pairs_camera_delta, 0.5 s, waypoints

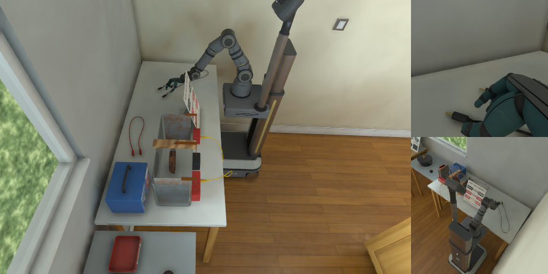R -251 -325 1626, -52 85 12, -76 -52 39, 17, tips 12 19 104, 13 60 106, 5 37 62. Base. Camera 1906, 7 -65 -76

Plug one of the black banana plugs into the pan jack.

position x=-21 y=+15 z=+4 rotation rx=-0.5 ry=+0.9 rz=+0.3 grip=-10 thumb thumb_x=+1 thumb_y=+6 thumb_z=-1 index index_x=+1 index_y=-7 index_z=-2 middle middle_x=+0 middle_y=+0 middle_z=+0 | base forward=+0 left=+0 turn_left=+0.0
